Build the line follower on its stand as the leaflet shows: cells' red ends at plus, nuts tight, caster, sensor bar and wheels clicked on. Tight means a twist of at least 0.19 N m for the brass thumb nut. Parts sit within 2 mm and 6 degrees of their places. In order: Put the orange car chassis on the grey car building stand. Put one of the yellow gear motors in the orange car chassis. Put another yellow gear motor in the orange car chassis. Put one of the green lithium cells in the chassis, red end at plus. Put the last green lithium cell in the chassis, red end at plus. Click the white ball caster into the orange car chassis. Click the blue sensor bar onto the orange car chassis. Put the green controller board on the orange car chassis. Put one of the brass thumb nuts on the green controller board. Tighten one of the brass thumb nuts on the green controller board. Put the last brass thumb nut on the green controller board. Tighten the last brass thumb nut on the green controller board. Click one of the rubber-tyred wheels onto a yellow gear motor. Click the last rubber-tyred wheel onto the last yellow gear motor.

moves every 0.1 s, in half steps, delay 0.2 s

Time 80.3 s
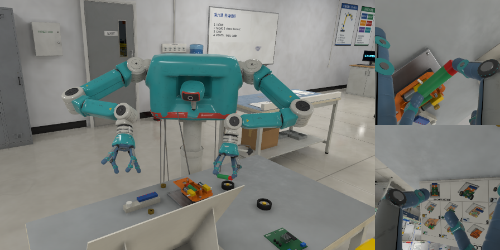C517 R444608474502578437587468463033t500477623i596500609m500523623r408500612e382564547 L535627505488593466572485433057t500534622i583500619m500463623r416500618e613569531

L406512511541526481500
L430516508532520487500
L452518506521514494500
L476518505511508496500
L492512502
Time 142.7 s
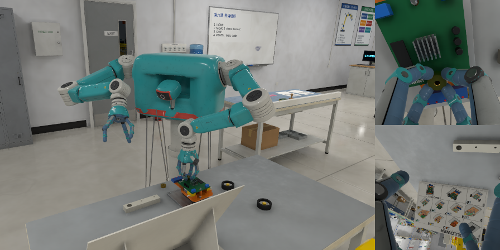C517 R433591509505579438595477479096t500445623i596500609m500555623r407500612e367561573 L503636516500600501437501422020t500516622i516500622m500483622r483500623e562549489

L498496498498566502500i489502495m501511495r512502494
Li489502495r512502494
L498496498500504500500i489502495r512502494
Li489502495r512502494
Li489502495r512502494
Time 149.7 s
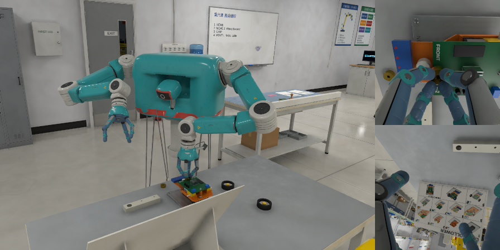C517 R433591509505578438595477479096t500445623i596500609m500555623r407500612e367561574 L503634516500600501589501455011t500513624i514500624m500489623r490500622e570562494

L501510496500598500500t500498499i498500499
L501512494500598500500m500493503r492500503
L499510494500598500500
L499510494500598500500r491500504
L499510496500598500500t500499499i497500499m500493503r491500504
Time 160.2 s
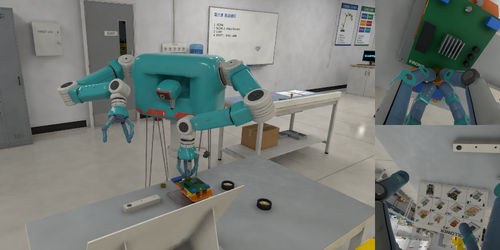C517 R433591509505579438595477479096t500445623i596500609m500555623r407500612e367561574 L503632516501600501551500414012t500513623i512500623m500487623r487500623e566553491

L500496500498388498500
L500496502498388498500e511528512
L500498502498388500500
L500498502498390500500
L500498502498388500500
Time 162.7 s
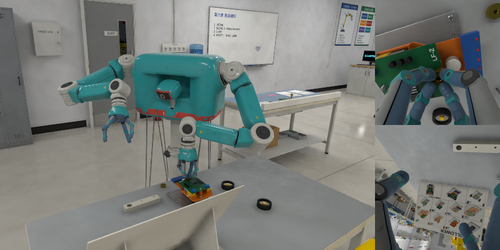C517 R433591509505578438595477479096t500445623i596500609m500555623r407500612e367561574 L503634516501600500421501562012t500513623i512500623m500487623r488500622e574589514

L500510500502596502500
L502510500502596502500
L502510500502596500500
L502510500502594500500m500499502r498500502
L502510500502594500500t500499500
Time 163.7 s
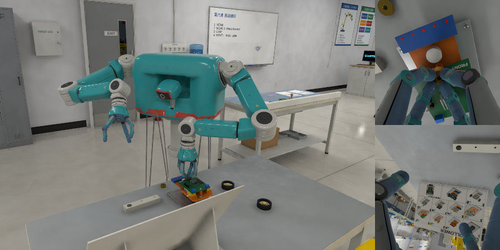C517 R433591509505578438595477479096t500445623i596500609m500555623r407500612e367561574 L503634516500600501574499567011t500514624i512500623m500489622r489500622e573572500

L503512495502596500500m500495503r495500503
L503512495500596500500t500497499
L503512495500594500500m500494503r494500503
L503510493502594500500r493500503
L503510493502596500500t500496499m500493503
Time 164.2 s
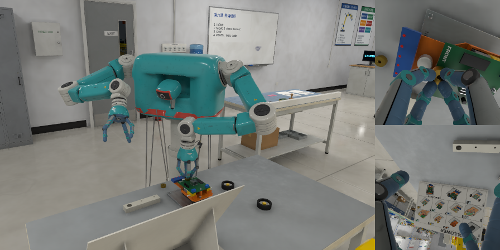C517 R433591509505578438595477479096t500445623i596500609m500555623r407500612e367561574 L503634517500600501599500488011t500514624i512500623m500490622r490500622e570564495

L501510494500596500500r492500504
L501510494500594500500m500492504r491500504
L499512494500594500500t500497498m500492503
L499510494500596500500t500497498i499500499r490500504
L499510494500596500500r489500504
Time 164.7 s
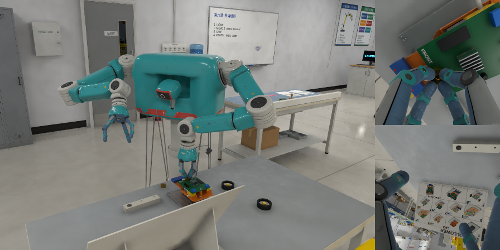C517 R433591509505578438595477479096t500445623i596500609m500555623r407500612e367561574 L503634517501600501555500417011t500513623i514500624m500489622r490500622e567557492

L499510494500596500500m500492504
L499510494500594500500i497500499m500492504r488500505
L499510494500594500500m500492504r487500505
L499510494500596500500i496500499m500492504r487500505
L499510496500596500500t500501500m500492504r487500505
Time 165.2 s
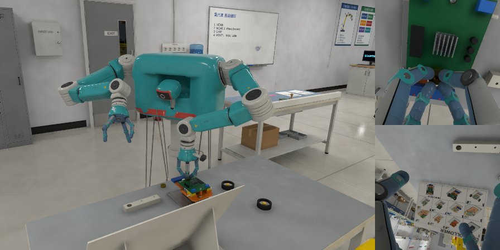C517 R433591509505578438595477479096t500445623i596500609m500555623r407500612e367561574 L503634516502600501481501402010t500511622i515500624m500487623r490500622e562550489

L499510496500596500500t500502501i495500498r487500505
L501512496500596500500m500493504r487500505
L501510496500594502500i494500498
L501510496500594502500m500494504r497500501
L501510496500596500500i494500497r507500497
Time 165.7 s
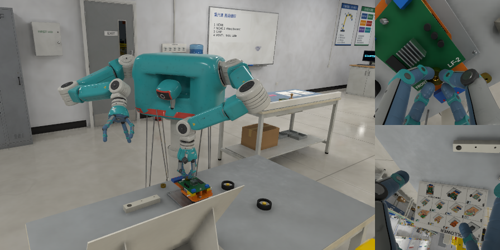C517 R433591509505578438595477479096t500445623i596500609m500555623r407500612e367561574 L503634516502600501413502451013t500512623i515500624m500485623r478500627e557542488

L501510496498574500500i494500497m500495503r509500496
L501510496498538502500i494500497m500496503r507500497
L502510498500512502500i497500498
Li502500501
Li504500502m500496504
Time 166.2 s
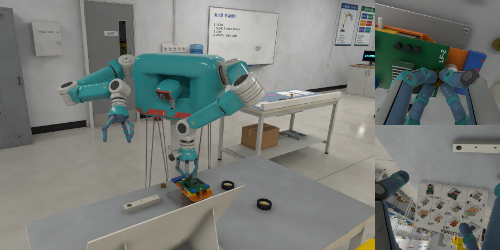C517 R433591509505578438595477479096t500445623i596500609m500555623r407500612e367561574 L503634516502600500400502500013t500512623i509500621m500486623r486500624e553538487

L500494498r502500499
L502486498
L502488498500476502500m500498501
L502490502500430502500m500503497
L503494504500398500500m500505496
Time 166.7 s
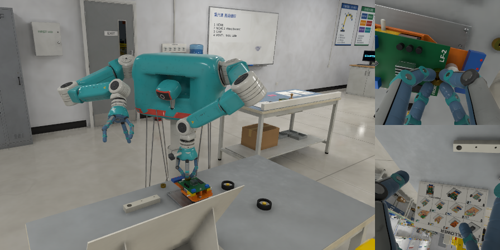C517 R433591508505579438595477479096t500445623i596500609m500555623r407500612e367561574 L503633515501600500400501494017t500512623i512500623m500482627r487500623e554537487

L502496502498388500500
L500498500498386500500
L500498500498386500500
L502498502498386498500
L502496502498386498500
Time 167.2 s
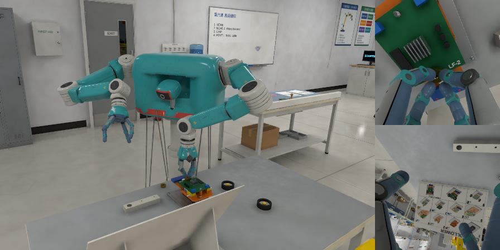C517 R433591508505579438595477479096t500445623i596500609m500555623r407500612e367561574 L503632515501600500462500408012t500512623i513500623m500487623r487500623e561546488

L500496502498386500500
L500498502498386500500
L500498502500386500500
L500496502498386500500
L500496502498386498500
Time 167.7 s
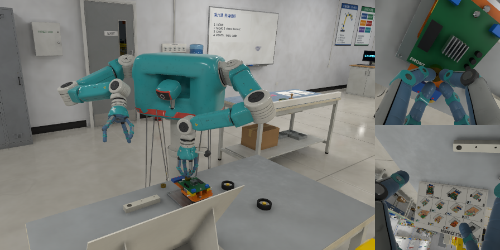C517 R433591509505579438595477479096t500445623i596500609m500555623r407500612e367561574 L503632516501600501553500415012t500512623i513500623m500487623r487500623e566555491

L500498502500388500500
L500498502498388500500e513528514
L502498502498386498500
L500496502498386498500
L500498502498386500500
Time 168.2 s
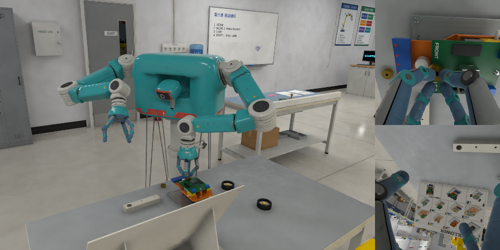C517 R433591509505579438595477479096t500445623i596500609m500555623r407500612e367561574 L503632516502600501600498505012t500512623i513500623m500487623r487500623e570563495

L500498502498386500500
L502496502498386500500
L502496502498386500500
L500498502498388500500e507534523
L500504502500412498500
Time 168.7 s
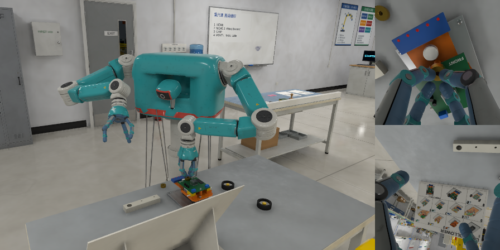C517 R433591509505579438595477479096t500445623i596500609m500555623r407500612e367561574 L503632516501600501535499594012t500512623i513500623m500487623r487500623e574574501

L500512502500456498500
L500512502
L500506502
Lr500500501
Lt500501501
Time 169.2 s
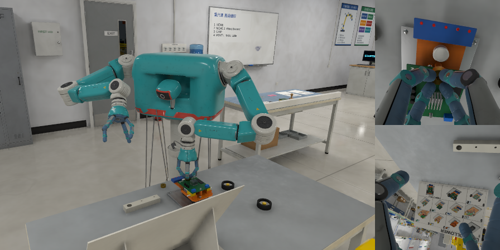C517 R433591509505578438595477479096t500445623i596500609m500555623r407500612e367561574 L503634516501600501506499600011t500512623i512500622m500487623r487500623e574578504

hold
L502506502500522500500i502500501
L502508502500560500500
L502510502500586500500
L502510500502596500500t500502501r499500501
L502512500502598500500i502500502
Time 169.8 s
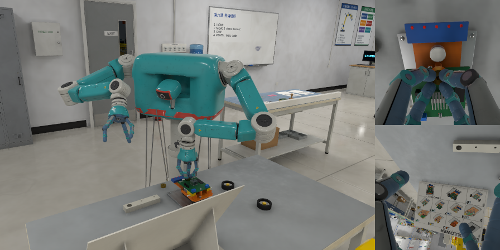C517 R433591509505578438595477479096t500445623i596500609m500555623r407500612e367561574 L503634516501600501541499591011t500512623i512500623m500487623r488500623e573575502

L502512500502598502500
L504510499502598502500
L504510497502596500500i503500502
L504512497500596500500r498500501
L504512497500598500500t500502501
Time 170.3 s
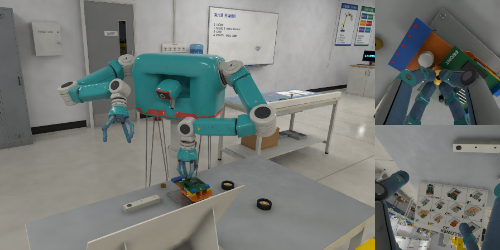C517 R433591509505578438595477479096t500445623i596500609m500555623r407500612e367561574 L503634516501600501596499526012t500512623i512500623m500487623r488500623e571567497

L502510498500598500500
L501510496500598500500
L501512496500598500500i503500502r497500502
L501512496500596500500t500503501
L501510496500596500500r496500502
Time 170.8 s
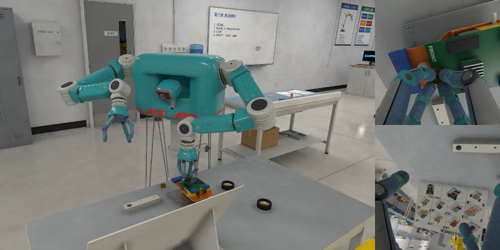C517 R433591509505578438595477479096t500445623i596500609m500555623r407500612e367561574 L503634517501600501581499442011t500512623i513500623m500487623r489500623e568559493

L501510496500598500500
L501510496500598500500r495500502
L501510494500598502500
L501512494502598502500r494500502
L499512494500598502500
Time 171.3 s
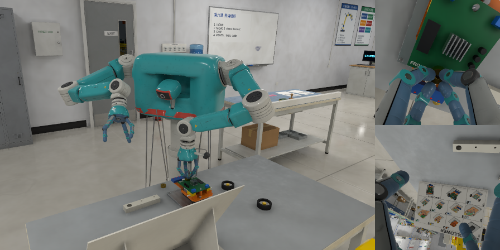C517 R433591509505578438595477479096t500445623i596500609m500555623r407500612e367561574 L503634517502600500507500400012t500513623i513500623m500487623r489500623e563551490

L499510494500598502500t500503502
L499510494500598502500
L497510495500596502500t500499500r495500503
L497508495500596502500r495500503
L497508495502598502500t500498499
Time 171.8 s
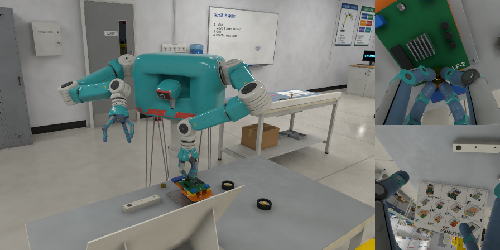C517 R433591509505578438595477479096t500445623i596500609m500555623r407500612e367561574 L504634517501600500427501432014t500515624i513500623m500487623r487500623e558544488

L497510496502598500500
L497510496500588502500
L497510496500554502500r494500503
L497510496500522500500m500502500
Li505500503
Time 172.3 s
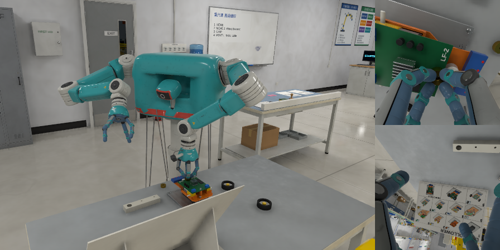C517 R433591509505578438595477479096t500445623i596500609m500555623r407500612e367561574 L504634516501600501400501500014t500513623i511500623m500486623r487500623e553537487

hold
Li506500503m500503499r495500503
hold
L500498500500500500500i507500503
L500492498m500503498
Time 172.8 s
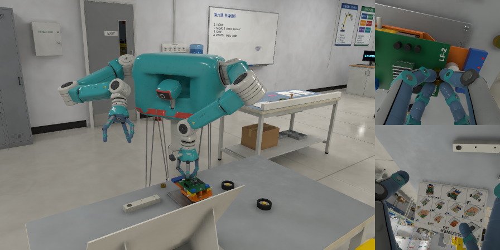C517 R433591509505578438595477479096t500445623i596500609m500555623r407500612e367561574 L504634516501600501400501502014t500513623i511500623m500486624r487500623e553537487

L498486498498500502500t500501500i507500502m500502498r494500502
L498484500498468502500t500509500i508500499m500491500r493500499
L500490502498422500500i505500498r495500498
L502496502498394500500m500491501r497500498
L502498502500388500500i501500499
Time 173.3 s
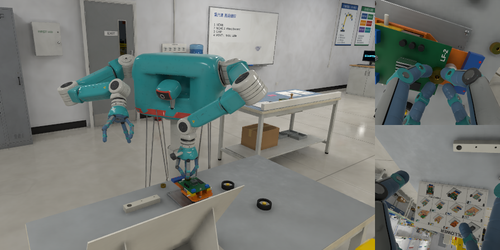C517 R433591509505579438595477479096t500445623i596500609m500555623r407500612e367561574 L503632516500600500406500465026t500520623i521500624m500481623r479500624e555537487

L500498502500418500500
L500496502500464500500
hold
hold
L500498500
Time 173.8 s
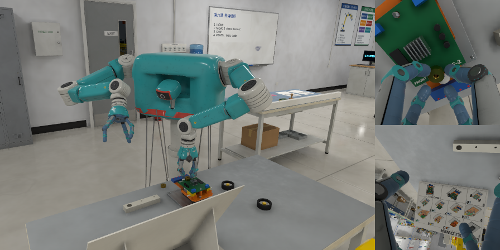C517 R433591509505579438595477479096t500445623i596500609m500555623r407500612e367561574 L503632516500600500433501426030t500522623i521500623m500478623r478500623e559543488

hold
hold
hold
hold
hold
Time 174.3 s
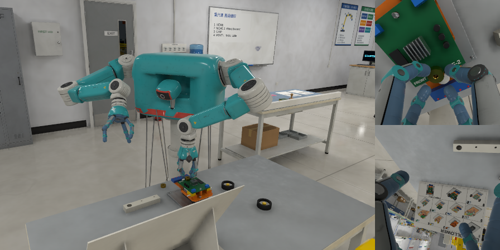C517 R433591509505579438595477479096t500445623i596500609m500555623r407500612e367561574 L503632516500600500433501426030t500522623i521500623m500478623r478500623e559543488

hold
hold
hold
hold
hold
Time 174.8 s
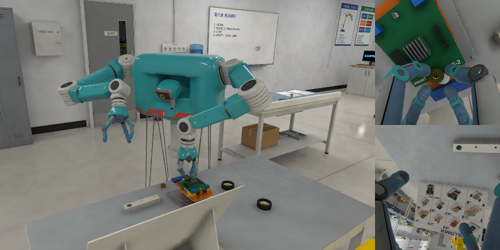C517 R433591509505579438595477479096t500445623i596500609m500555623r407500612e367561574 L503632516500600500433501426030t500522623i521500623m500478623r478500623e559543488

hold
hold
hold
L503502504
L503506505
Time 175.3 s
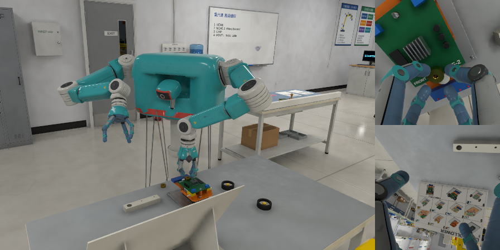C517 R433591509505579438595477479096t500445623i596500609m500555623r407500612e367561574 L503632516500600500433500426030t500522623i521500623m500478623r478500623e559543488

L503510505
L503514504
L500512502
L500506502
hold
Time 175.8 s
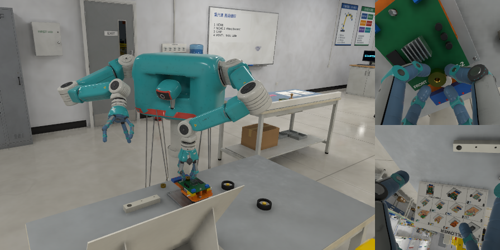C517 R433591509505579438595477479096t500445623i596500609m500555623r407500612e367561574 L503636516500600500433501426030t500522623i521500623m500478623r478500623e559545488

L502500500
Lt500495500i497500501m500505500r504500500
Lt500490500i493500501m500509500r509500500
L500500502500500500500t500493497i493500497m500509496r509500496
L500500502t500487493i481500490m500519490r519500490
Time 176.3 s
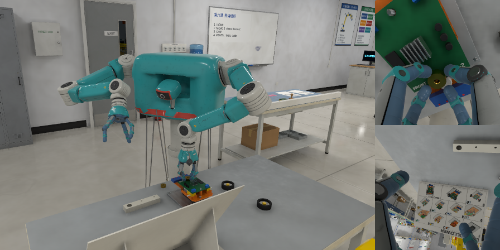C517 R433591509505579438595477479096t500445623i596500609m500555623r407500612e367561574 L504636516501600500433500426023t500518624i518500623m500481624r481500624e559545488

Lt500482487i472500480m500528480r528500481
Lt500481488i471500480m500529480r529500481
L500498502500502500500i472500481r528500481
L500498502500516500500
L500498502502532502500
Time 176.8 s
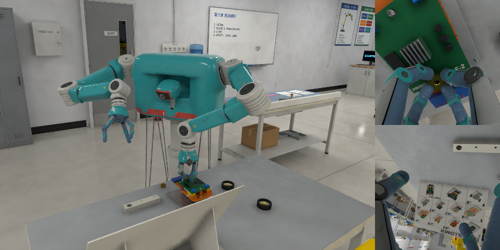C517 R433591509505579438595477479096t500445623i596500609m500555623r407500612e367561574 L504636516501600500432500426018t500514621i516500622m500483622r484500622e558546488

L500496502502540502500
L500498502500540502500
L500498502500540502500
L500498500502540502500
L500498500502542500500
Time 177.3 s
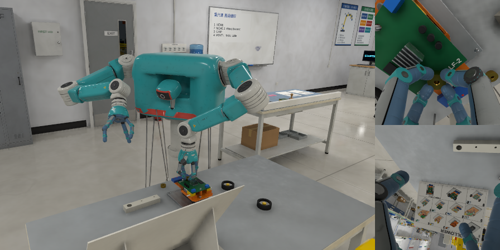C517 R433591509505579438595477479096t500445623i596500609m500555623r407500612e367561574 L504636516501600499412500452018t500514621i516500622m500483622r484500622e556543488

L500496500500542500500t500483490m500529480
L500496500500540502500
L500496500502538502500
L500496500500524500500
L500496500500508500500
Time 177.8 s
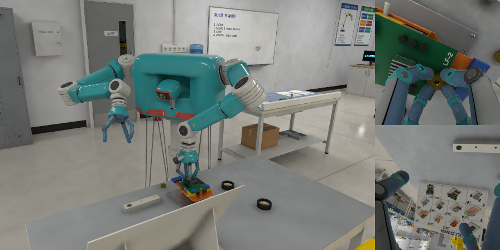C517 R433591509505579438595477479096t500445623i596500609m500555623r407500612e367561574 L504637516500600500401500487018t500514621i516500622m500483622r484500622e553539487

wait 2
Lt500487493i478499487m500523486r522499487
Lt500496498i492500497m500508497r508500497
Lt500501500i501500500m500499500r499500500
Lt500502500i502500500m500498500r498500500
Lt500503500i503500500m500497500r497500500
Lt500503500i503500500
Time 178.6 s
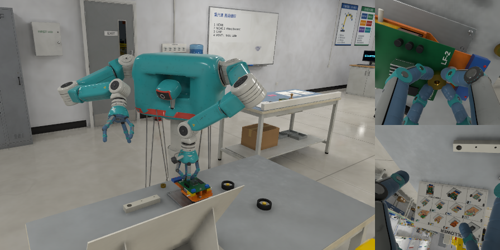C517 R433591509505579438595477479096t500445623i596500609m500555623r407500612e367561574 L504636516500600500400500490021t500516622i517500623m500481623r482500623e553539487

Lm500498500
hold
Lt500502500i502500500r498500500
Lt500503501i502500500m500499500
L500494502i502500500m500499500r498500500
L500484502t500502501m500499500
L500476502500494500500m500501500r501500500
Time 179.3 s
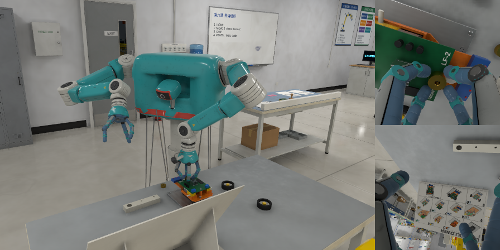C517 R433591509505579438595477479096t500445623i596500609m500555623r407500612e367561574 L504636516500600500400500490029t500521622i521500622m500478623r478500623e553539487

L500480502500462498500t500500501m500501500r501500500
L500490502500426498500
L500496502498408500500t500499500i500500501
L500498502498410500500
L500498502500444500500
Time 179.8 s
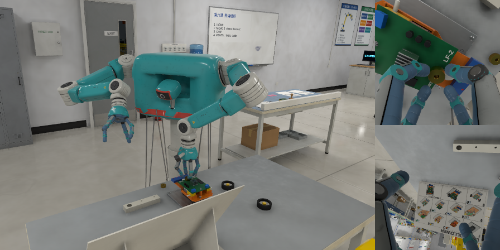C517 R433591509505579438595477479096t500445623i596500609m500555623r407500612e367561574 L503633516501600500410501455030t500522624i522500623m500479623r479500623e557540487

L500496500500480500500i499500500
hold
hold
L502500502500500500500
L503504504
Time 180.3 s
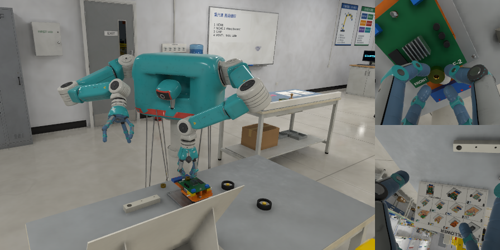C517 R433591509505579438595477479096t500445623i596500609m500555623r407500612e367561574 L503633516501600500431501428029t500521623i522500623m500479623r479500623e558542488

L503510504
L502510502
L500508500
L500504502
hold
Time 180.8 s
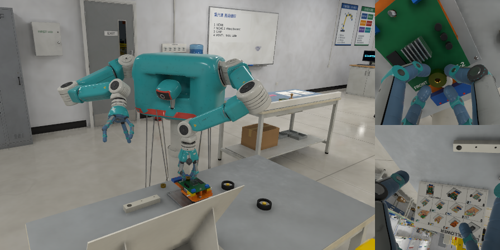C517 R433591509505579438595477479096t500445623i596500609m500555623r407500612e367561574 L504636516501600500431501428029t500521623i520500623m500479623r479500623e558544488

Li503500501
Lt500495500i498500501m500504500r503500500
Lt500489500i491500501m500511500r511500500
Lt500494498i492500497m500508497r508500497
Lt500487492i480500488m500519489r519500489
Lt500480486i470500478m500529479r529500479
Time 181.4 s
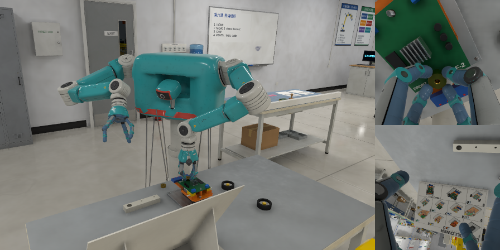C517 R433591509505579438595477479096t500445623i596500609m500555623r407500612e367561574 L504636516501600500431501428020t500516624i517500624m500483624r483500624e558545488

Lt500481488i472500481m500527482r527500482
L500498502500502500500t500486492i479500487m500521488r521500488
L500496502500516500500
L500496502500532502500t500485492i477500486m500522487r523500487
L500496500502540502500t500483490i474500483m500525484r525500484
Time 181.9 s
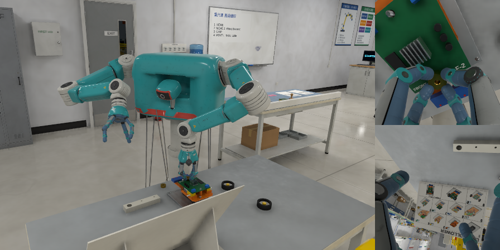C517 R433591509505579438595477479096t500445623i596500609m500555623r407500612e367561574 L504636516502600500428501431018t500515622i516500622m500484622r483500622e557544488

L500496500502540502500t500481488i472500480m500528481r528500481
L500498500500540500500t500479487i471500479m500529480r529500480
L500498500500540500500
L500498500500532502500i472500480
L500496502500522502500
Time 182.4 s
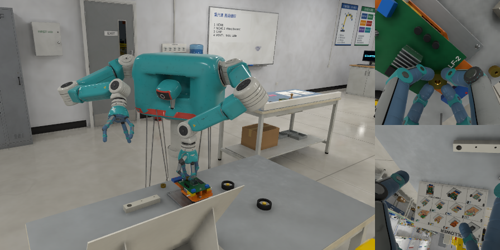C517 R433591509505579438595477479096t500445623i596500609m500555623r407500612e367561574 L504636516501600500407501463018t500515622i514500621m500484622r483500622e555541487

L499496504502516500500t500480487i474500482m500529479
L499498506502514500500i478500486r531500478
L501504504500514500500t500485490i475500482m500527481r528500481
L501504504500516500500
L501504504502524500500
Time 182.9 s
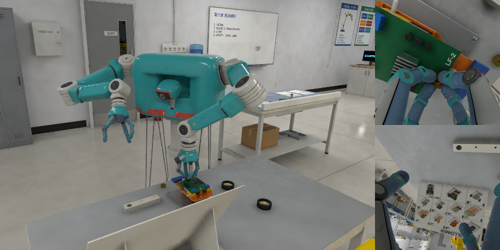C517 R433591509505579438595477479096t500445623i596500609m500555623r407500612e367561574 L504636516501600500403501475012t500511620i512500621m500485621r484500621e554539487

L501504504502532500500
L501504504500524500500
hold
hold
L500498500500500500500
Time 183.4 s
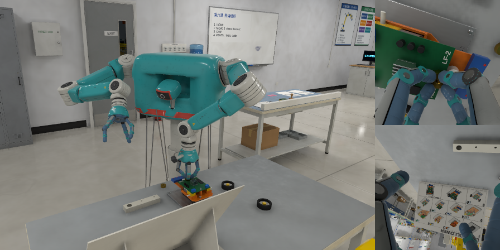C517 R433591509505579438595477479096t500445623i596500609m500555623r407500612e367561574 L504636516501600500400501493012t500511620i512500621m500485621r484500621e553537487

hold
hold
hold
L500498500500500500500
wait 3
Li475500481m500528480r528500480
Lt500487492i478500485m500524484r525500484
Lt500498498i492500495m500511494r512500494
Lt500510502i508500501m500495500r496500500
Lt500513503i513500503m500490502r491500502
Lt500515504i515500503m500488502r489500502
